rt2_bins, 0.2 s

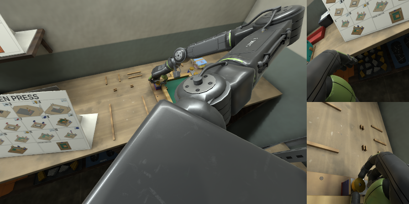R 284 -463 861, 1 0 -100, 90 43 1, 16, tips 16 25 107, 17 67 108, 7 45 63, -10 43 56, -22 42 50. L 330 357 969, 0 -1 -100, -91 42 0, 96, tips 15 12 123, 21 -106 124, 4 -106 125, -13 -107 122, -28 -104 102. Base. Head -57 57. Camera 57 -59 1379, 29 -45 -84, -84 -54 0

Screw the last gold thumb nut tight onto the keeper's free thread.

0 128 128 128 128 128 128 213 128 129 128 128 128 128 128 128 130 128 128 129 128 128 129 128 128 128 128 128 128 0 128 128 128 128 128 128 128 128 128 128 128 128 128 128 128 128 128 128 128 128
